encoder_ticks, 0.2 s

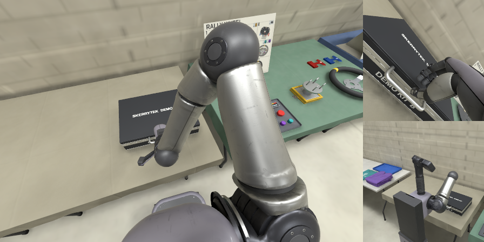R joints 128 0 37 137 39 69 -27, 399 3 130, 26 0 -97, 97 1 26, 16, tips 13 25 105, 18 53 106, 3 54 105, -10 55 102. Torso joints 746. Base. Head -14 57. Camera 118 -19 665, 52 -13 -84, -25 -97 0
3505,2051,2471,3607,2486,2838,1745,16,13,25,105,18,53,106,3,54,105,-10,55,102,746,0,0,2048,1885,2699

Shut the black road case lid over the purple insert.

3522,2065,2476,3610,2500,2809,1725,16,13,25,104,17,54,106,3,54,106,-10,55,102,745,0,0,2048,1885,2699
